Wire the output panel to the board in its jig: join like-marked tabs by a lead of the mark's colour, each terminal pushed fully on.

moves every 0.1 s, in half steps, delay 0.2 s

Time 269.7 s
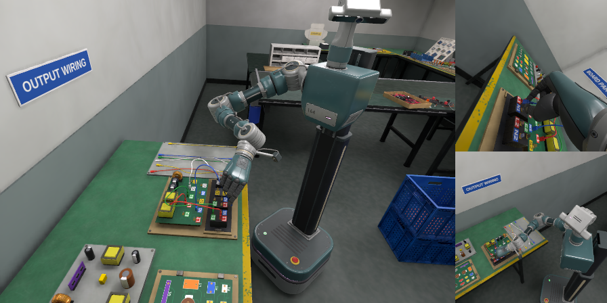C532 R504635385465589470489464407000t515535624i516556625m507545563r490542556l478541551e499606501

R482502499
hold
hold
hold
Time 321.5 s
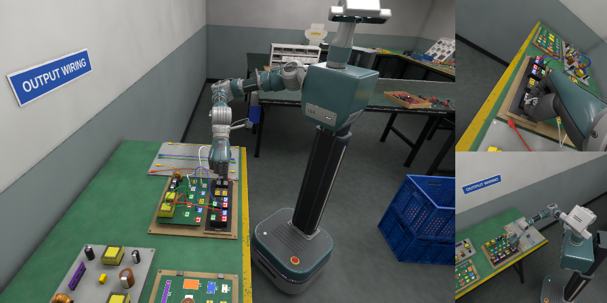C532 R505642426510599493490494401003t515534624i516560625m506543572r490540565l479539558e500599535

Ri500499500l500500501
R503496500500502500500i500499500m500501502
R500486503503506498500
R498478504503508498500
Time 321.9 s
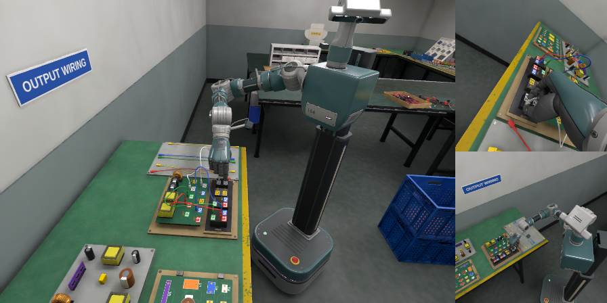C532 R505642426510599493490494401004t515533624i516560625m506543577r490540566l479539560e500599535

R498484501502506499500m500500499
Rm500500498
hold
Rm500500498
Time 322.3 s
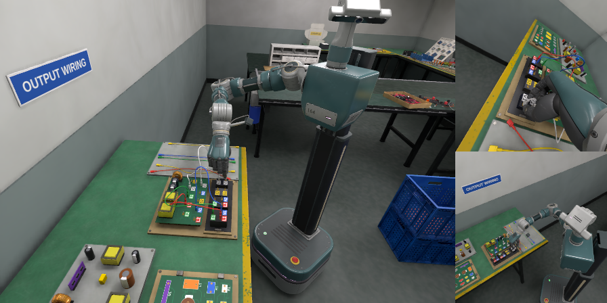C532 R504639426511599494486496401004t515533624i516560625m506544576r490540566l479539560e500598535

Rt499504500i500496500
R506500498499502498500t500505500i501495500
R506500495497502500500t500505500i501495500
Rt500505500i500499500
Rt500505500
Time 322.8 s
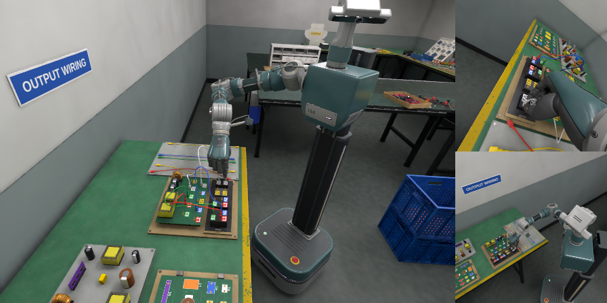C532 R505639426512599493485495401000t515537625i516556626m506544574r490540566l479539559e500598535

R503500500t500504498i500495498
Rt501508497i502490497m500500497r500501498l500500498
R503504500t501509497i502489497r500500497
R503506500t501510497i502489497m500500497r500500497l501500497
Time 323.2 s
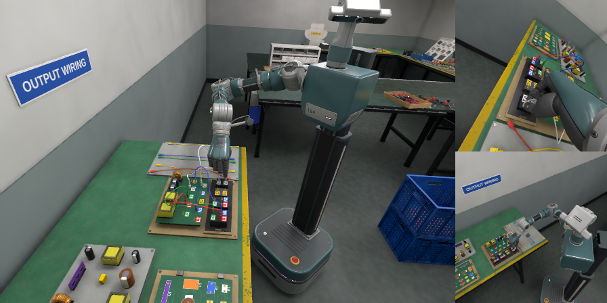C532 R505639426512599493485495401000t515539624i516555625m506544573r490540565l479539559e500598535

R504508502t501511496i502488496m500500497r500500497
R504514502t501511496m500500497r500500497l501501498
R502518503m500500497r500500497l500500498
R502522503
